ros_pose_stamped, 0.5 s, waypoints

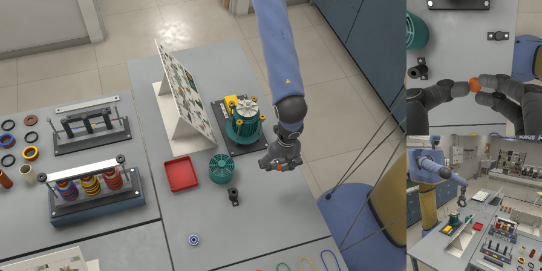R 593 -92 148, -3 -1 -100, -100 7 3, 8, tips 0 -18 158, 15 14 160, -15 12 159. Base. Camera 1033 484 1357, -15 -54 -83, -96 27 0
pose: {position: {x: 0.5934, y: -0.0921, z: 0.1482}, orientation: {x: 0.681, y: -0.732, z: -0.007, w: 0.016}}
gripper: {position: 0.0082}
thumb: {thumb_x: 0.0000, thumb_y: -0.0176, thumb_z: 0.1580}
index: {index_x: 0.0152, index_y: 0.0141, index_z: 0.1598}
middle: {middle_x: -0.0152, middle_y: 0.0121, middle_z: 0.1595}
base: {forward: 0.0000, left: 0.0000, turn_left: 0.000}

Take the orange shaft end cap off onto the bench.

pose: {position: {x: 0.5748, y: 0.0342, z: 0.0619}, orientation: {x: 0.699, y: -0.715, z: -0.010, w: 0.011}}
gripper: {position: 0.0058}
thumb: {thumb_x: 0.0000, thumb_y: -0.0163, thumb_z: 0.1573}
index: {index_x: 0.0152, index_y: 0.0122, index_z: 0.1591}
middle: {middle_x: -0.0152, middle_y: 0.0121, middle_z: 0.1590}
base: {forward: 0.0001, left: 0.0000, turn_left: 0.000}
